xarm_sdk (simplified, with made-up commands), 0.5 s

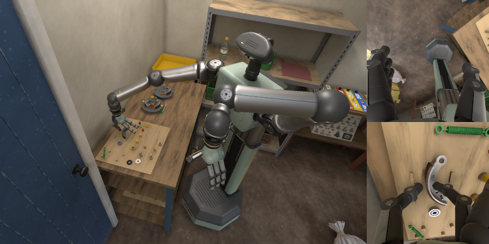R 604 -485 44, -8 5 -100, -77 63 10, 18, tips 0 -19 145, 23 103 129, 0 17 146, -23 99 133. L 493 265 497, 0 0 -100, 0 -100 0, 126, tips 0 76 145, 23 -74 147, 0 -74 147, -23 -74 147. Base. Camera 821 558 1135, -41 -59 -70, -86 51 8
right.set_servo_cartesian([604.0, -484.9, 44.3, 174.3, -0.5, -129.0])
right.set_gripper_position(121)
right.move_thumb(0.0, -18.6, 144.7)
right.move_index(23.0, 102.6, 129.3)
right.move_middle(0.0, 17.1, 146.3)
right.move_ring(-23.0, 98.7, 132.6)
left.set_servo_cartesian([492.8, 265.2, 496.6, -180.0, 0.1, 0.0])
left.set_gripper_position(850)
left.move_thumb(0.0, 75.7, 144.9)
left.move_index(23.0, -74.0, 146.6)
left.move_middle(0.0, -74.0, 146.6)
left.move_ring(-23.0, -74.0, 146.6)
base.move(0.0, 0.0, 0.0)

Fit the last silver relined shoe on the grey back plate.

right.set_servo_cartesian([603.7, -484.6, 43.3, 174.3, -0.5, -129.0])
right.set_gripper_position(50)
right.move_thumb(0.0, -11.9, 144.7)
right.move_index(23.0, 102.6, 129.5)
right.move_middle(0.0, 11.8, 146.3)
right.move_ring(-23.0, 102.7, 128.6)
left.set_servo_cartesian([493.1, 265.3, 496.5, -180.0, 0.1, 0.0])
